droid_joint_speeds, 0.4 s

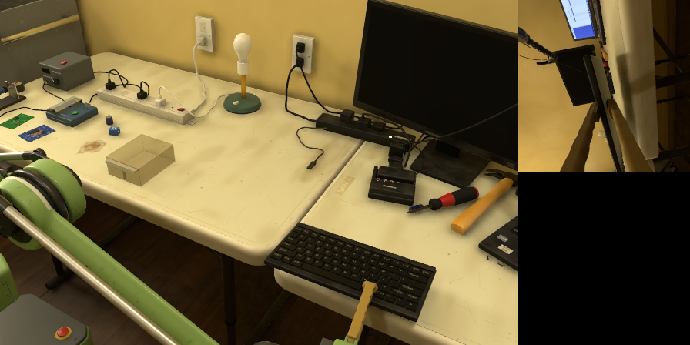R joints 87 72 116 90 94 0, 344 -959 61, 99 11 -1, -1 0 -100, 11. Torso joints 23. Camera -286 -1095 751, 71 42 -56, 51 -86 0

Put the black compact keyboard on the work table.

[0.01, 0.25, -0.10, 0.01, 0.02, -0.02, 1.00, 0.000]
